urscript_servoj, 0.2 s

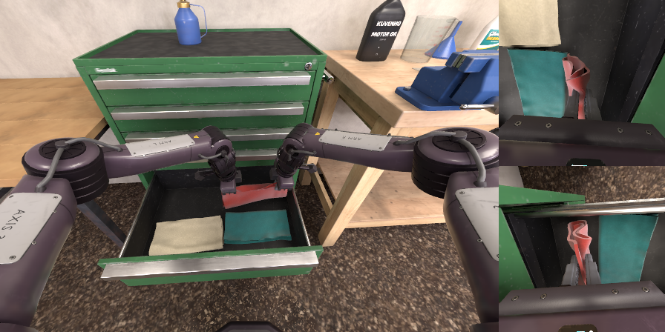R joints 95 21 -116 71 -54 3 48, 636 -110 537, 26 10 -96, -96 -7 -27, 11. L joints 89 17 -107 70 -61 -6 57, 622 65 535, 28 -8 -96, 96 7 27, 9. Torso joints 396. Base. Head 0 43. Camera 139 0 1112, 73 0 -69, 0 -100 0
servoj([1.6513, 0.3708, -2.0196, 1.2420, -0.9424, 0.0504, 0.8370]) # right
rq_move(230) # right
servoj([1.5610, 0.3042, -1.8634, 1.2302, -1.0565, -0.0970, 1.0032]) # left
rq_move(234) # left
set_torso([0.396])
set_base([0.000, 0.000, 0.0000])
set_head([-0.0003, 0.7514])

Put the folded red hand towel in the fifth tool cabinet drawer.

servoj([1.6097, 0.3574, -2.0278, 1.2112, -0.9146, 0.0388, 0.8253]) # right
rq_move(238) # right
servoj([1.5243, 0.2929, -1.8747, 1.2036, -1.0252, -0.1102, 0.9914]) # left
rq_move(243) # left
